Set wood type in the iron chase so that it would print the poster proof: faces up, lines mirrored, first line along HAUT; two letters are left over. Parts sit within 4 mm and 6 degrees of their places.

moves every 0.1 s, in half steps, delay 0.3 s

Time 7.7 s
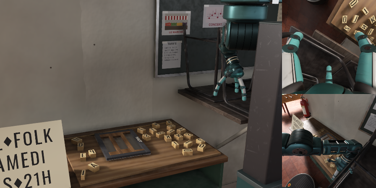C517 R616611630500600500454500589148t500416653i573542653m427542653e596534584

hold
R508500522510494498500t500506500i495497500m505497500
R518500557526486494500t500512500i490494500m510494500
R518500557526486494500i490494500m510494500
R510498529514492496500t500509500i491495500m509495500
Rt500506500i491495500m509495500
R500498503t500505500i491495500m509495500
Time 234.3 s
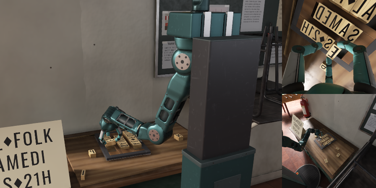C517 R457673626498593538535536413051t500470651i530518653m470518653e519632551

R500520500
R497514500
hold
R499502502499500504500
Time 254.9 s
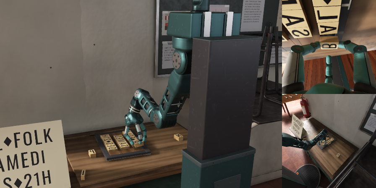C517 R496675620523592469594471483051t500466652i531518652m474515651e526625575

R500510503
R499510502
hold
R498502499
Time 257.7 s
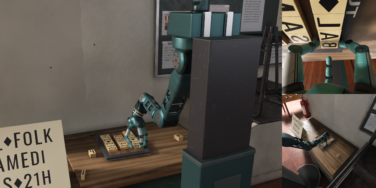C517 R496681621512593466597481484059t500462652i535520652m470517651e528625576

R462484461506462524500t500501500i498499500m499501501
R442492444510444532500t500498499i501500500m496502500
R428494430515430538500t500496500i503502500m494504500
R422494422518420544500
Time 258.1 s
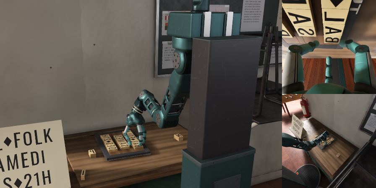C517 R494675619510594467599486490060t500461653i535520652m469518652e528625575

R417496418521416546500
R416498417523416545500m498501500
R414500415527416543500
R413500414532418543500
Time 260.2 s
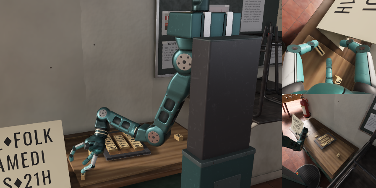C517 R431674559439579494452469582068t500458653i537521652m463521652e517632548

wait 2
R500512500500502500500
R501524498501504498500
R501532498501504498500
R501530498
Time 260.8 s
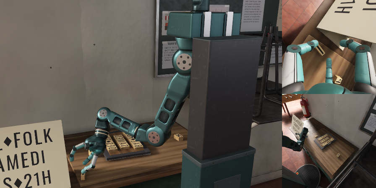C517 R432674559439579494452470582068t500458653i537521652m463521652e517632547

R501524498
R500516500t500503500i498499500m502499500
R500508500t500509500i493496500m507496500
R500504500t500512500i490494500m510494500
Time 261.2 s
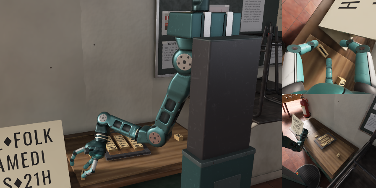C517 R432680558439579495454469583068t500458653i537521652m463521652e518632547

Rt500502500i497498500m503498500
Rt500502499i496498499m504498499
hold
Rt500506499i496497499m506497499
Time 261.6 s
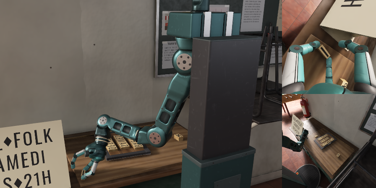C517 R432682558439579495454469583056t500465653i532518652m468519652e518632547

hold
hold
hold
R500498500
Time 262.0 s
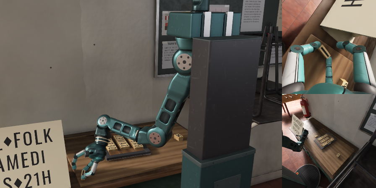C517 R432683558439579495454469583052t500465652i527516651m469518652e518632547

R500484500
R499468502
R499454507502502501500
R502450517500506500500
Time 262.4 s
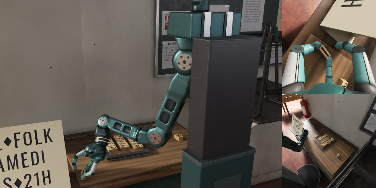C517 R432682558439579495454469583050t500466653i526515651m469518653e518632547

R504464539498512499500
R505484566498518499500
R508496593500526497500
R512500611500532497500
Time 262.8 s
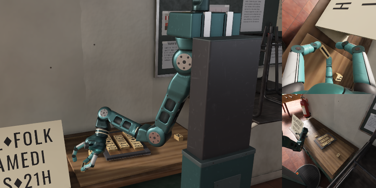C517 R432673561439579497457469585050t500466653i526515651m469518653e518632547

R514500621500536497500
R518498622500538497500
R521498622500540497500
R524500621501542498500
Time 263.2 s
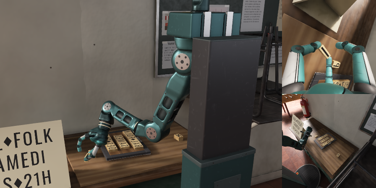C517 R433672579441580507472470591050t500466653i526515651m469518653e516630553

R529500618501544498500
R535498618501546498500
R539498616500548500500
R543498614500548500500
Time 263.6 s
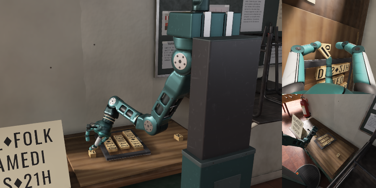C517 R438672610448581526503471596050t500466653i526515651m469518653e514627563

R547498612504548498500
R551498610507548495500
R552498603509546492500
R551498595512540489500
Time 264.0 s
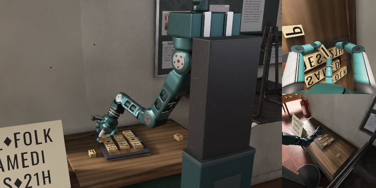C517 R446671633459582540532472590050t500466653i526515651m469518653e515623572

R544500573511532491500
R533502551509522492500
R518506525507512495500
R508506509
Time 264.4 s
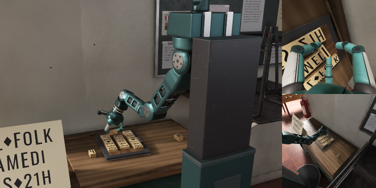C517 R459671658482580557560463571050t500466653i526515651m469518653e515618581

R502506501
hold
hold
hold
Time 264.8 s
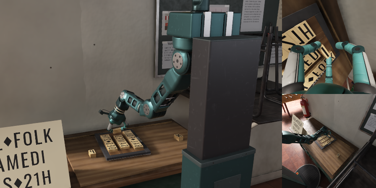C517 R463672663488578561564459565050t500466653i526515651m469518653e514616583

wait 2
R498506496501500498500
R497512495
R498514496
R500512497
R501512496
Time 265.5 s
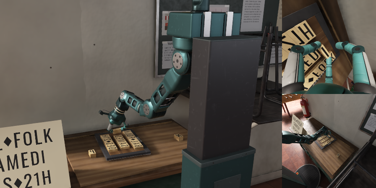C517 R462673663489578562564458564050t500466653i526515651m469518653e514616583

R502512494500498500500
R503510497
R500510500
hold
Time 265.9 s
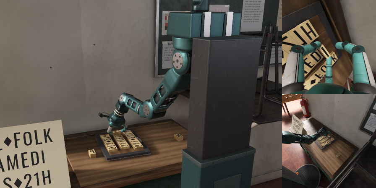C517 R462676662489578562564458564050t500466653i526515651m469518653e514616582

R497502500
R500502500498500506500
R501502498495500512500
R503504500496500515500
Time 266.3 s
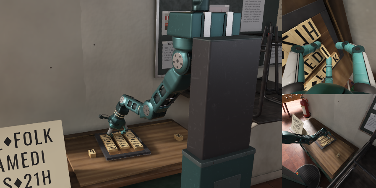C517 R462678662488578562564458565050t500466653i526515651m469518653e514616582

R504508501494500516500t500503499m507497498
R504510501
R502508501
R500504500
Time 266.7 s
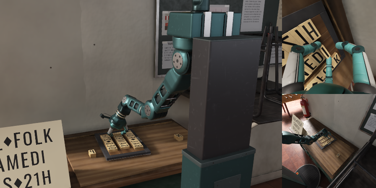C517 R463678662483578560566464566050t500467653i526515651m468518653e516617582

Rt500503499m505498499
Rt500501500m502499500
Rt500499500m499500500
Rt500499500i501501500m499501500
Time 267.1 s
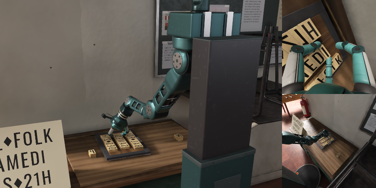C517 R463680662480579558568468566050t500466653i526515651m469518652e517617583

Rt500498500i502501500m498501500
Rt500497500i503502500m497502500
hold
Rt500497500i502501500
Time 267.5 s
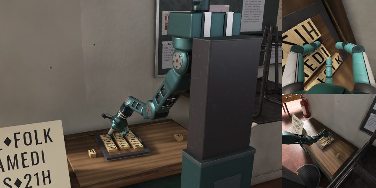C517 R463680662480579558568468566052t500465653i526515651m468518653e517617583

Rt500497500m497502500
hold
hold
hold
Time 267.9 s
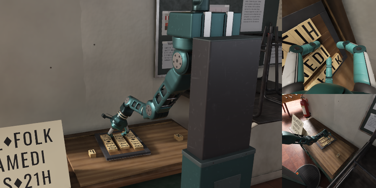C517 R463680662480579558568468566056t500463652i529517651m467519653e517617583

Rm497502500
R502502501
R503488500
R501472498
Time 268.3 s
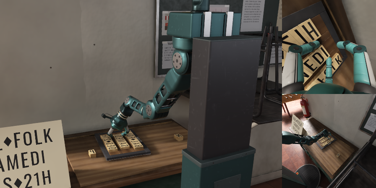C517 R463680662480579558568468566057t500462652i529517651m466520652e517617583

R499458494i502501500m501500500
R497452485t500497500i506504501m499500500
R492452462t500492500i511506501m495503500
R487454440t500486500i515509501m489506500
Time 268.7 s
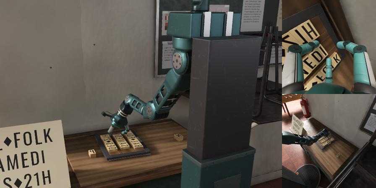C517 R463676662480579558568468566060t500461652i529517651m464521652e518617582

R484446419m491505500
R480434402t500493500
R479430394
R482430394
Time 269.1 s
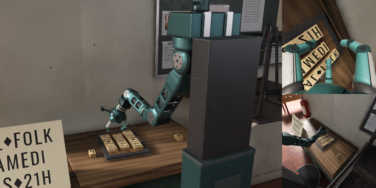C517 R461665652480579558568468566080t500451653i541524653m458524653e519622576

R483436405
R484446419
R488462443
R491476464
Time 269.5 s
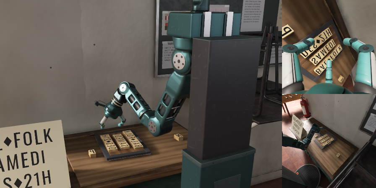C517 R458650629480578559568468566089t500447652i546526652m455526652e519628563

R496490483
hold
hold
hold
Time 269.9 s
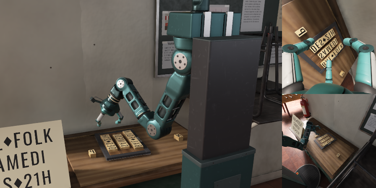C517 R455642618480578559568468566089t500447652i546526652m454526652e518629559

hold
hold
hold
hold
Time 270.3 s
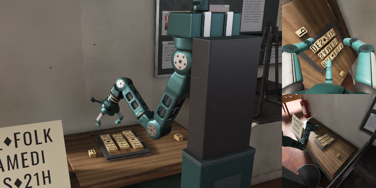C517 R456642618480579558568468566089t500447652i546526652m454526652e518629559

hold
hold
hold
